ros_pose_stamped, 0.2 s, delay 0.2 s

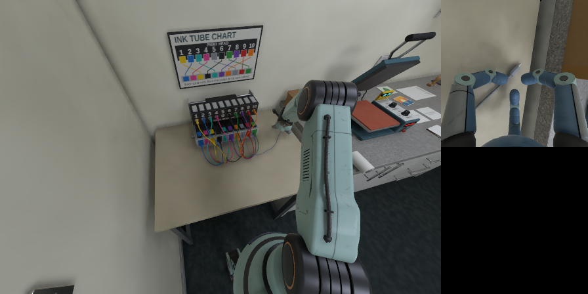R 620 -365 883, 44 -43 -79, -33 -89 30, 26, tips 0 -21 132, 18 10 132, -19 11 132. Base. Head -14 52. Camera 42 192 1556, 60 -15 -78, -25 -97 0
pose: {position: {x: 0.6198, y: -0.3646, z: 0.8833}, orientation: {x: 0.938, y: -0.121, z: 0.260, w: 0.195}}
gripper: {position: 0.0265}
thumb: {thumb_x: 0.0000, thumb_y: -0.0211, thumb_z: 0.1321}
index: {index_x: 0.0181, index_y: 0.0103, index_z: 0.1322}
middle: {middle_x: -0.0189, middle_y: 0.0110, middle_z: 0.1324}
base: {forward: 0.0000, left: 0.0000, turn_left: 0.000}
head: {pan: -0.251, tilt: 0.899}

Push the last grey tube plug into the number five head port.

pose: {position: {x: 0.6318, y: -0.3735, z: 0.8634}, orientation: {x: 0.942, y: -0.083, z: 0.267, w: 0.185}}
gripper: {position: 0.0241}
thumb: {thumb_x: 0.0000, thumb_y: -0.0203, thumb_z: 0.1332}
index: {index_x: 0.0178, index_y: 0.0099, index_z: 0.1328}
middle: {middle_x: -0.0175, middle_y: 0.0106, middle_z: 0.1331}
